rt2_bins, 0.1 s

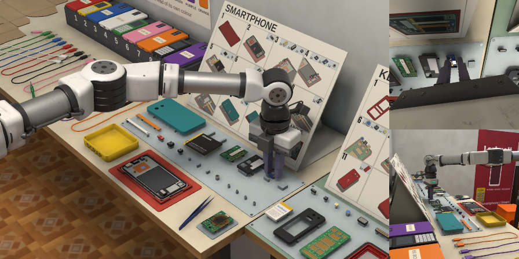R 830 -330 22, 0 1 -100, -10 -99 -1, 18. Camera -232 -897 949, 67 49 -56, 57 -82 -5

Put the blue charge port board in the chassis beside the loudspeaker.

0 128 128 128 128 128 128 255
